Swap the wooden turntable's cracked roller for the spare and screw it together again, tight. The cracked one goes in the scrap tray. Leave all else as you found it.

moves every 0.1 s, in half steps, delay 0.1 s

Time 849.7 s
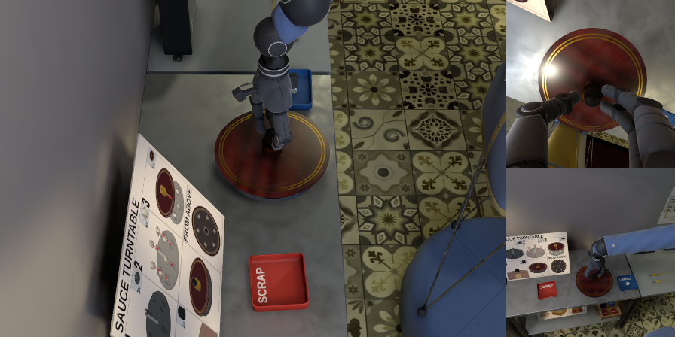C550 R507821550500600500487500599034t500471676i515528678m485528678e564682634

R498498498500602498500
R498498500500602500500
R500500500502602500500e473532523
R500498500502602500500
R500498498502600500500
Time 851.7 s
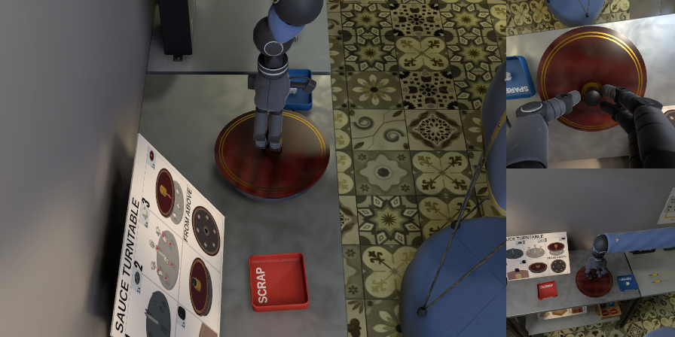C550 R507821551500600500462500407034t500471676i515528678m485528678e544711652

R502498498500592500500t500504501i500494500m500496501e507488495
R502498496500580500500m500496500e525454481
R504494497500552500500t500505500i500494500m500494500
R504496499500520500500t500506500i500494500m500494500e504494499
R500500500t500506500i500494500m500495500
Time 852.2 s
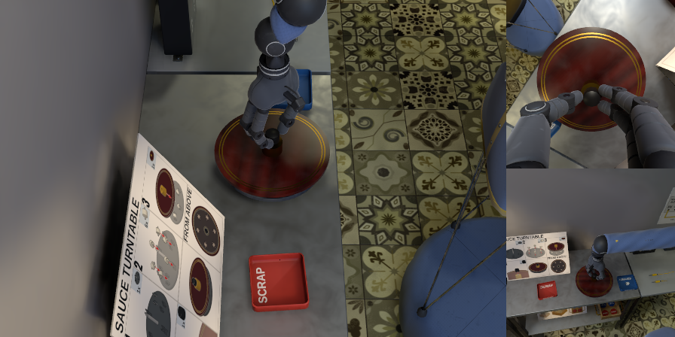C550 R507821551500600500417500444024t500476677i515522679m485523678e546706651

R500500498500500500500t500504499i500496499m500497499
Rt500515494i500488495m500489496
Rt500526487i500480491m500481492
R500500498500498500500t500531484i500476489m500477490
R500498498500478500500t500530485m500478491
R500498498500452500500t500530485i500475490m500478491
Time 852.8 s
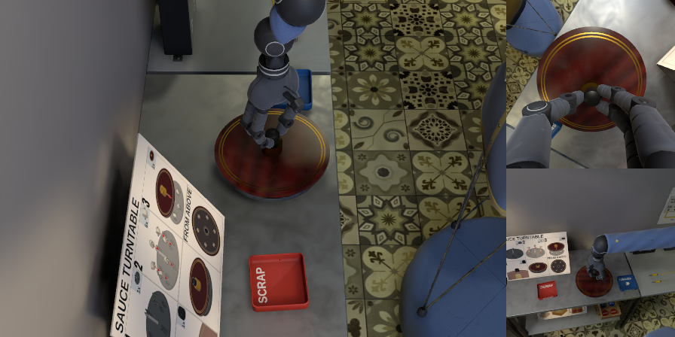C550 R507821551500600500418500443019t500478676i515520678m485520677e547706650

R500498498500428502500e511478489
R500496498500412502500
R500496498500404500500e516474486
R498496498500400500500
R500496498500400502500e518472482
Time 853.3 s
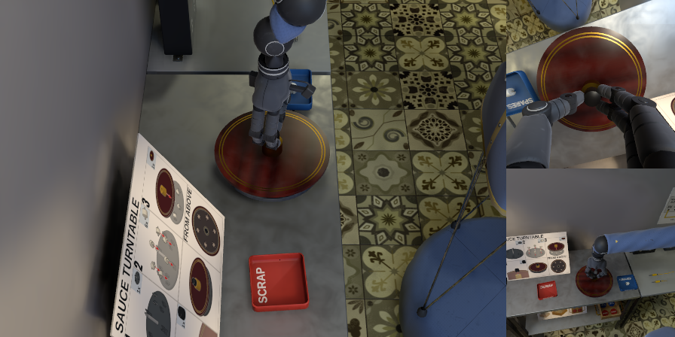C550 R507821551501600500479500402019t500478676i515520678m485520677e551699647

R500496498500402502500
R500496498500404502500e519472480
R500496498500402500500
R501496496500400500500e519472476
R501496496500398502500
